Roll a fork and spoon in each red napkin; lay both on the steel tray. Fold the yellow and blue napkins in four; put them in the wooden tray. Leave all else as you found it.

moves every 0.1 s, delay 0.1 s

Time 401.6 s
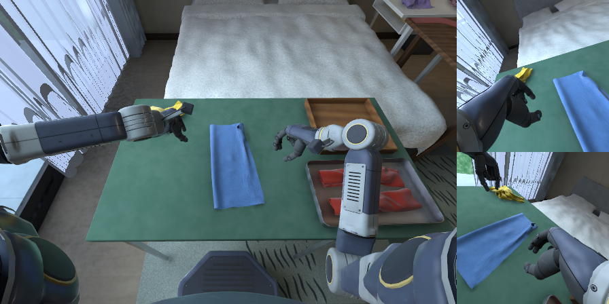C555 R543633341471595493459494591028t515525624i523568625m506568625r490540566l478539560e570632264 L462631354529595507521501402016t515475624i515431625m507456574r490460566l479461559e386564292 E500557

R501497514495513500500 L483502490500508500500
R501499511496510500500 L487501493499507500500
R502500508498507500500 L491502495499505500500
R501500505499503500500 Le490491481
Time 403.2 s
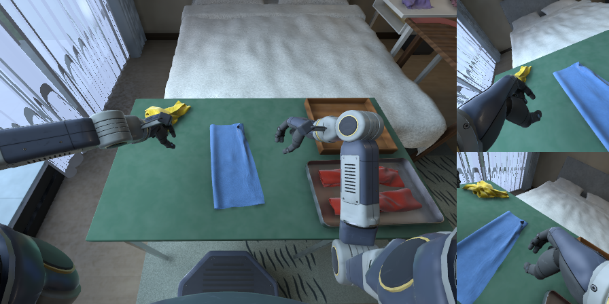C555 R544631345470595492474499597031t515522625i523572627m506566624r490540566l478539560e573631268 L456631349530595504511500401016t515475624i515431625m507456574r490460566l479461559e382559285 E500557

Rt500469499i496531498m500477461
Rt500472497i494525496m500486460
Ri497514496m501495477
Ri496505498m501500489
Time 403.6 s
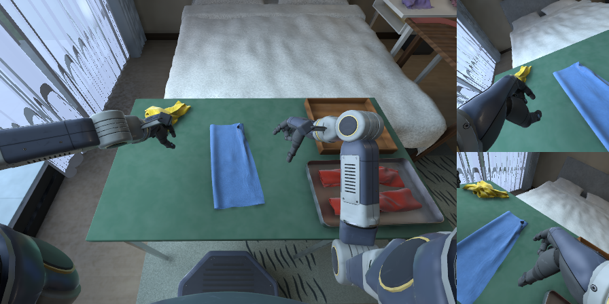C555 R544631345470595492474499597069t515490624i517605624m506543579r490540566l478539560e573631268 L456631349530595504511500401016t515475624i515431625m507456574r490460566l479461559e382559285 E500557

Rm500500495
hold
hold
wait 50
R498504503t500509501i500490502 L503504502t500504500i500496500
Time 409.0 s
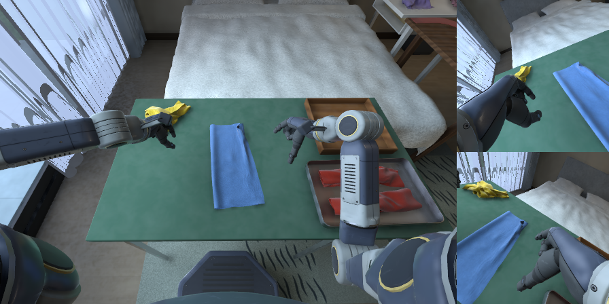C555 R544631345470595492474499597072t515488623i515606623m506543574r490540566l478539560e573631268 L456631349530595504511500401016t515475624i515431625m507456574r490460566l479461559e382559285 E500557

R494506504500501501500t500517501i500482502 L508506502500500499500t500507500i500493500
R490509505499502502500i500484501 L513509502500500498500
R488511506499503502500t500513500i500488500 L516511502500501498500
R485514507500504502500t500514500i500488500 L520513502500501498500e501517499
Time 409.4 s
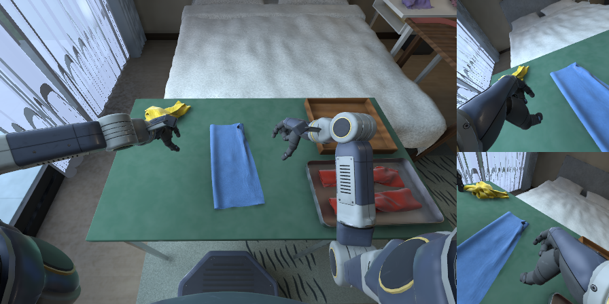C555 R540634347468594493477500597045t515505624i515587625m506543574r490540566l478539560e571631267 L461634349532595504510501401026t515481624i515425625m507456574r490460566l479461559e383564287 E500557

R483515507500504502500t500504500i500496500 L523515502500500498500e502520501
R482515508500504502500t501513499i501489499m500500499r500500499l500500499 L524516503500500497500e504523501
R481516508499504502500t500502500i500497500m501500500r500501500 L525515503500500497500e505524501
R482516508499504503500t500503500i500496500 L524515502500501497500e506523500
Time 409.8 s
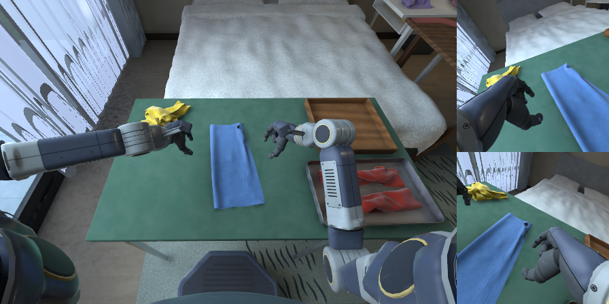C555 R532640349464593494483500599027t515517624i515576625m506543574r490540566l478539559e568632265 L472640349536593504510500401027t515482624i515424625m507456574r490460566l479461559e388574292 E500557

R482516507500504503500t500505500i500493500 L524516502e506523500
R482516507500504502500t502522496i503477495m500500497r500500498l501500498 L524517502500500498500e507523500
R482517507500503502500t500504500i500496500m499500500r500499500l501500500 L523517502500500497500e508523499
R483519505500502502500t500495501i499508501 L521519501e506522497
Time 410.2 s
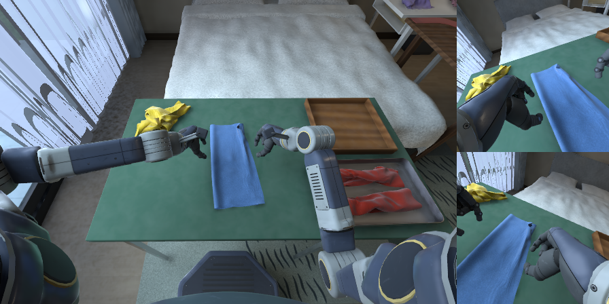C555 R524646351461592496489500599008t516530622i517562623m506543573r490540565l479539558e566633264 L482646350540592504510500400027t515482624i515424625m507456574r490460566l479461559e394583296 E500557

R484522504500502501500t499489502m500500502r500500501 L518522501500500499500e507522496
R486521503l500500501 L514522502
R489520502 L511520502
R492517502t500499500 L508517502
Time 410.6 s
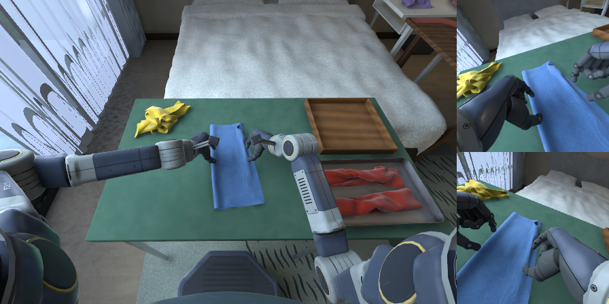C555 R518654352460592497491500600025t515519624i515575625m506543574r490540566l479539560e564634261 L488654350541591504510500400027t515482624i515424625m507456574r490460566l479461559e399591298 E500557

R494513502 L506513501
R496508502 L503508501
hold
hold
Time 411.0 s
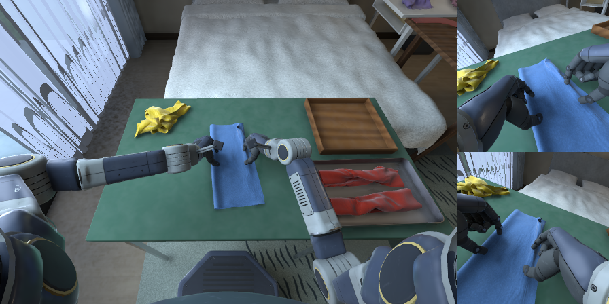C555 R517657352460592497491499600025t515519624i515575625m506543574r490540566l479539560e563634261 L490657350541591504510500400027t515482624i515424625m507456574r490460566l479461559e401594298 E500557

hold
R500504502 L501504502500501500500
R499507502 L501507502
R499508501499499501500 L501508501
R499507501 L501508501
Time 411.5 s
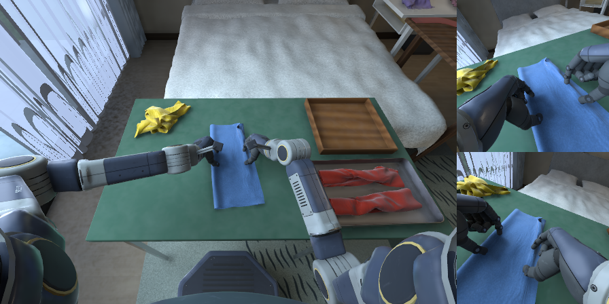C555 R517659352459591496491500600025t515519624i515575625m506543574r490540566l479539560e563634260 L490658350541591504509501400027t515482624i515424625m507456574r490460566l479461559e401595297 E500557

R499505502
hold
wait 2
R499503502
R500504502 L500504502
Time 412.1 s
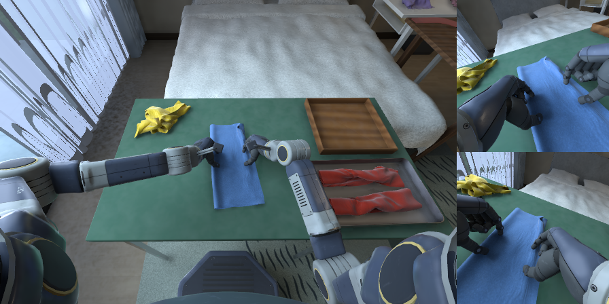C555 R516659352459591496490500600025t515519624i515575625m506543574r490540566l479539560e563634260 L490659350541591504509501400027t515482624i515424625m507456574r490460566l479461559e401595297 E500557

R500505501
R499505502 L501504501
R499505502
R499504502 L500504501
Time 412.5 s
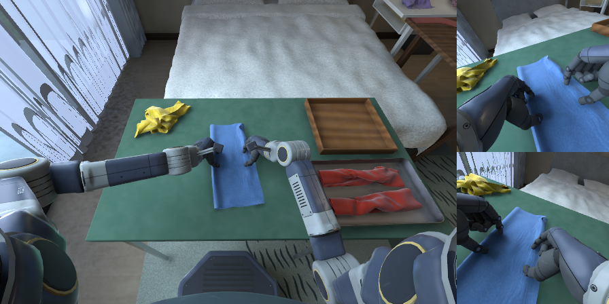C555 R517660352459591496490500600025t515518624i515575625m506543574r490540566l479539560e563634260 L490660350541591504509501400027t515482624i515424625m507456574r490460566l479461559e401595297 E500557

R499504502 L500504502
R499504502500500500500
R499505502 L501504502
hold
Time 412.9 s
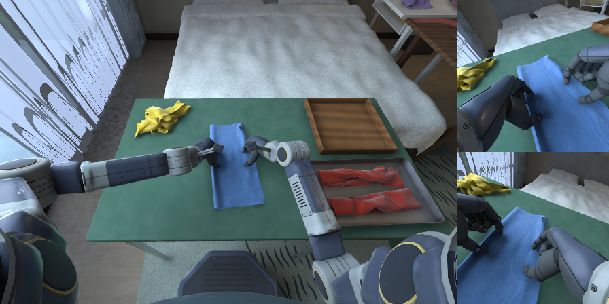C555 R517660352459591497490499600026t515518624i515575625m506543574r490540566l479539560e563634260 L490660350541591504509501400027t515482624i515424625m507456574r490460566l479461559e401596297 E500557

hold
hold
R499505501t500505500i500496500 L500504502t501494500i500505500
hold
Ri500496500 Lt500495500i500505500
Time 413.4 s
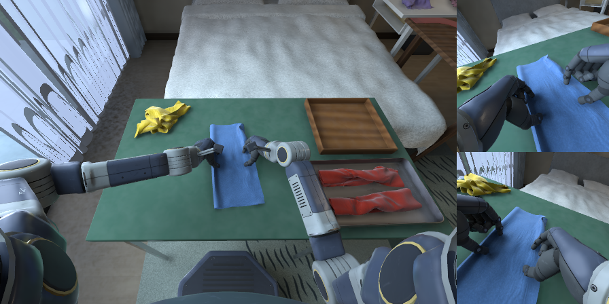C555 R517661352459591497491499600022t516521624i515573625m506543574r490540566l479539560e563634260 L490660350541591504509501400022t516478624i515428625m507456574r490460566l479461559e401596297 E500557

Rt499505500i499496500 L500505502t499496500i499505500
R499506502i500496500 Lt499496500i500505500
Rt499505500i500495500 Li500505500
Rt499505500i500495500 Lt499495500i500506500
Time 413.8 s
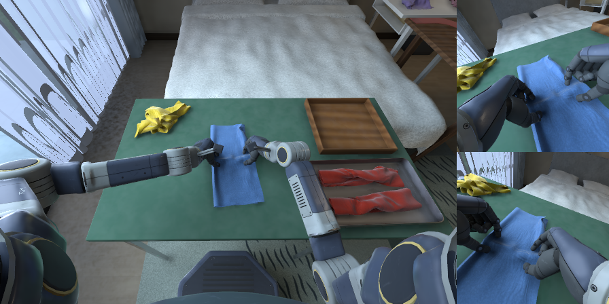C555 R517661352459591497491499600017t516524625i515569625m506543574r490540566l479539560e563634260 L490661350541591504509501400016t516476625i515433626m507456574r490460566l479461559e401596297 E500557

Rt499505500i500495500 Lt499495500i500505500
Rt499505500i500495500 L500506502t499494500i501506500
R499505501t499506500i500495500 Lt499494500i501506500
Ri500495500 Lt498494500i500506500
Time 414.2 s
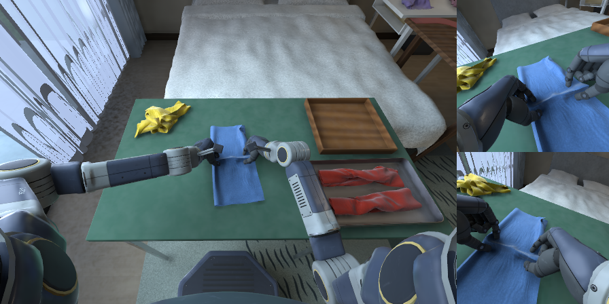C555 R517660352459591497491499600009t516529625i516563626m506543574r490540566l479539560e563634260 L490661350541591504509501400009t517472625i516440626m507456574r490460566l479461559e401596297 E500557

R499506502t499506500i500494500 L500505502t498493499i500506500
Rt499506500i501494500 Lt498492499i501506500
Rt499507499i501494500 Lt498492499i501507499
Rt499508499i501493500 Li501507498
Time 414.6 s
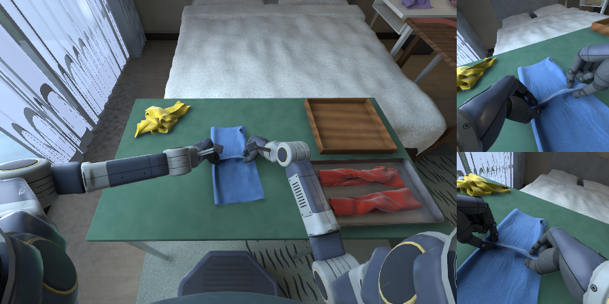C555 R517660352459591497491499600002t517534625i516558626m506543574r490540566l479539560e563634260 L490661350541591504509501400000t517466625i516447626m507456574r490460566l479461559e401596297 E500557

Rt498508499i500492499 Lt498494499i501506498
R498505501t499505499i501491498 Lt498494500
Rt499509497i501489497
R499506502t500518493i503481493m500500497r500500497l500500498 L500506503t498499499
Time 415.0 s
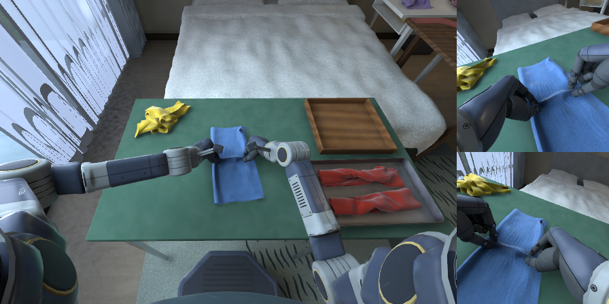C555 R517660352459591497491499600000t516537625i516553626m506543574r490540566l479539560e563634260 L490660350541591504509501400000t517464626i517449625m507456574r490460566l479461559e401596297 E500557

Rt502527489i505473488
Rt502529487i504472486m500500497r500500497l501500497 L500505502
Rm500500497r500500497 Lt499490498
Rt503530487i504472486m500500497l501501497 L501505502t500480494i502512495m500500498r500500498l500500498
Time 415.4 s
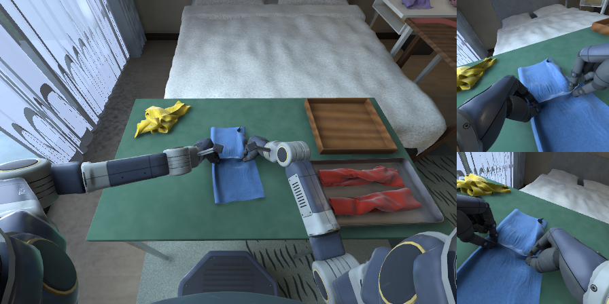C555 R517660352459591497491499600000t514538625i517552626m506543571r490540562l479539557e563634260 L490661350541591504509501400000t517465625i517450625m507456574r490460566l479461559e402596297 E500557

Rt504529488i505472486m500500497r500500497 Lt501471489i504521489m500500497r500500497
Rm500500497r500500497l500500498 L500506502t502471487i505524487m500500497l501500497
Rm500500497l500500498 L500505502i505524488m500500497r500500497
Rm500500497r500501497l500500498 Lm500500497r500500497l501499498
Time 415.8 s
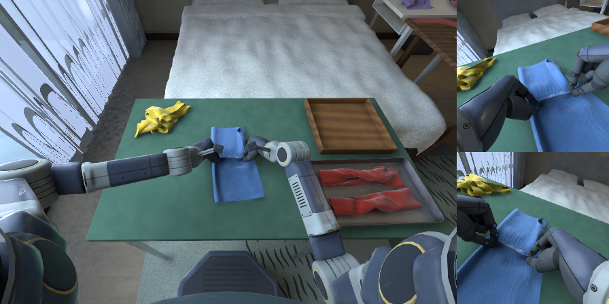C555 R517660352459591497491499600000t514538625i517552626m506543567r490540559l479540554e563634260 L490661350541591504509501400000t517462625i517449625m507456570r491460562l479461556e402596297 E500557

Rm500500497l500501498 Lm500500497l500500498
Lm500500497r500500497l500500498
R499505502m500501498r500501499l500501499 Lm500500497l500500498
Rl500501499 Lm500500497r499499497l500499498
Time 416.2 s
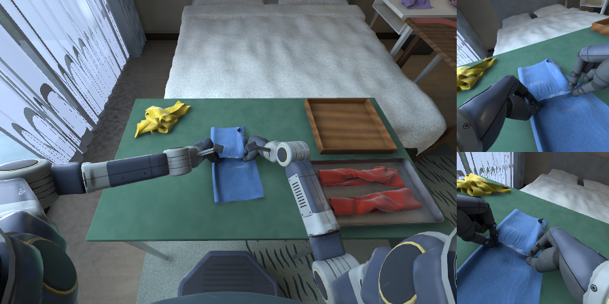C555 R516660352459591497491500600000t514538625i517552626m506544563r490541557l478541552e563634260 L490661350541591504509501400000t517462625i517449625m507456566r491460559l479460554e402596297 E500557

Rm500501499r500501499 Lm500500497l500499498
R499506502r499501499 Lm500499498l500499498
Rr499501499 Lm500499498r500499499
Ll500499499
L500505502r500499499
Rr500501500 Lr500499499
Lr500498499
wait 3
L501506502
hold
hold
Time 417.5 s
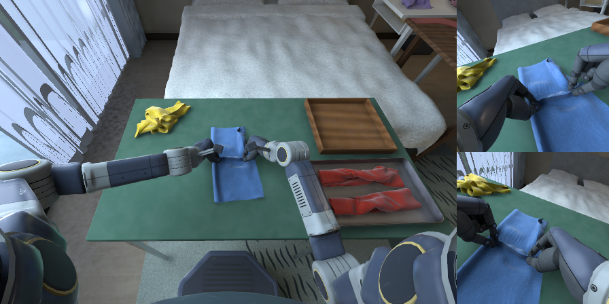C555 R516660352459591497491499600000t514538625i517552626m506545563r490543556l478542551e563634260 L490661350541591504509501400000t518461624i517449625m507455563r490457556l478458551e402596297 E500557

R500503502 L500503502
R500501502 L500501502
R499497502 L500497502
R499493501t503522492i504478491 L501493501t499480492i503518492
R499490501t502515495i502485494 L500491501t499487496i502511496
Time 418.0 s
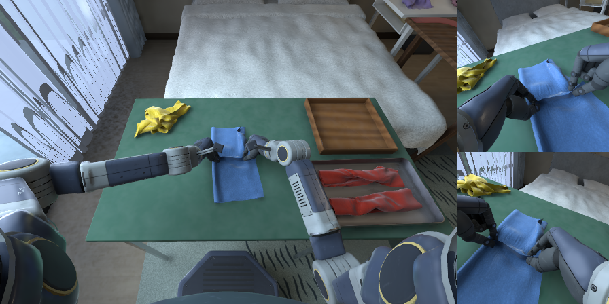C555 R516658352459591496491500600000t514538625i517552626m506545563r490543556l478542551e563634260 L490658350541591504509501400000t518461624i517448626m507455563r490457556l478458551e401595297 E500557

R499490501 L500490501
R499489502 L500489502i501512495
R500489502 L500489502499500501500i502513495e493491499
R500490503 L501491501t499486495
